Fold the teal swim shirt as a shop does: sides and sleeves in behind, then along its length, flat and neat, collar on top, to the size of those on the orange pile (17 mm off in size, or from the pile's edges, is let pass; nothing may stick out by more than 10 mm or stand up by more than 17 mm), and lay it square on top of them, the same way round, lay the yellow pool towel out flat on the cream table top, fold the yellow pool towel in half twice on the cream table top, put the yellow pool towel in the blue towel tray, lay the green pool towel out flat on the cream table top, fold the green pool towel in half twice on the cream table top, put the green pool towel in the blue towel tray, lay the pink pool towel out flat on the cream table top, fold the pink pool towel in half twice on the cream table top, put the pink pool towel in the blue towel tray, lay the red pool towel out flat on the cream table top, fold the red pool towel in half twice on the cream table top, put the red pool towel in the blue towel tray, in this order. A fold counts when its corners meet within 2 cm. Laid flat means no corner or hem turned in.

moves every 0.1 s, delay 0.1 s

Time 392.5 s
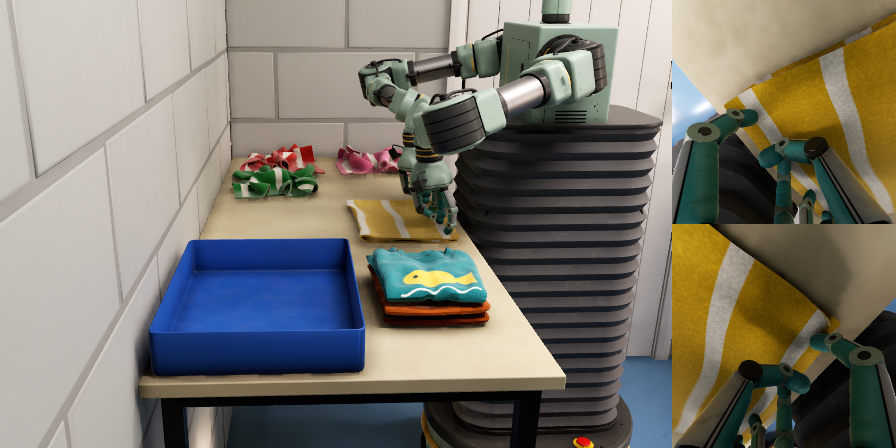C518 R549620660512599501599488508045t500516622i533519646m467519647e526553727 L552619619512599501401512491045t500485624i533481647m467481647e548551550

R497477501t500465516 L498478501
R495470501t500483504 L497471501t500519505
R493465501500501501500 L497466502500501500500t500507501
R491462502500502501500t500495500 L495462503500501501500t500504500
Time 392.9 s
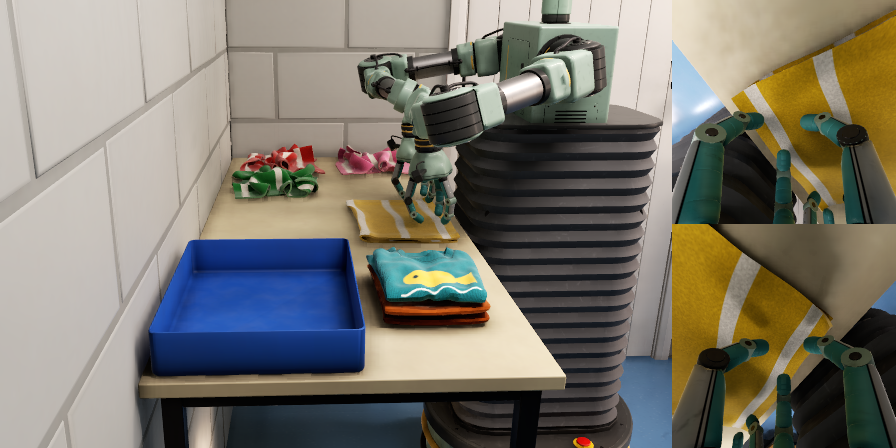C518 R548613661512599501599488508049t500471647i529517647m470517647e526549728 L551613619512599501401512491051t500531648i530483647m471483647e548547549

R488461504500505502500t500497500 L495461505500503502500e493471504
R486460505500507503500 L494460507500504503500
R485462506500509503500 L494462509500505503500
R486465506500510504500 L494465510500505504500
